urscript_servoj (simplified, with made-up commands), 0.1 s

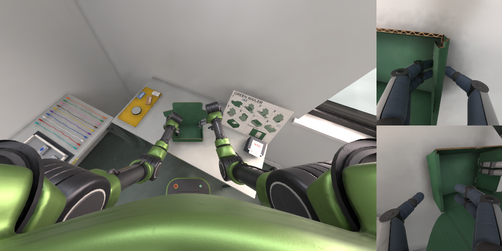R joints -9 12 84 -18 -98 -82, 533 -130 118, 0 38 -93, 1 93 38, 60, tips 0 -39 145, 12 38 147, -12 38 146. L joints -18 13 67 -29 -90 -70, 514 112 34, 0 -17 -99, 1 99 -17, 19, tips 0 18 143, 12 -18 146, -12 -18 145. Torso joints 777. Base. Head 0 62. Camera 98 0 964, 47 0 -88, 0 -100 0
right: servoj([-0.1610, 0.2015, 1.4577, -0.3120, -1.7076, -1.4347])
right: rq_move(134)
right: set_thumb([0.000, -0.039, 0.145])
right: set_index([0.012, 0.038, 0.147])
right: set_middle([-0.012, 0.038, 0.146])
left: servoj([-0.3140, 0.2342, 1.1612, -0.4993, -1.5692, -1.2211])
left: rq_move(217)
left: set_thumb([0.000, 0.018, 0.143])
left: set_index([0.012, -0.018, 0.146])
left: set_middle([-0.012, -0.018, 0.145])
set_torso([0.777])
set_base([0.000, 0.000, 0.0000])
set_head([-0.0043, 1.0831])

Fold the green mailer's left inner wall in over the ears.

right: servoj([-0.1612, 0.2017, 1.4582, -0.3125, -1.7084, -1.4350])
right: rq_move(132)
right: set_thumb([0.000, -0.039, 0.146])
left: servoj([-0.2791, 0.2180, 1.1896, -0.4387, -1.5422, -1.2587])
left: rq_move(250)
left: set_thumb([0.000, 0.008, 0.140])
left: set_index([0.012, -0.007, 0.143])
left: set_middle([-0.012, -0.005, 0.141])
set_base([0.000, 0.000, 0.0003])
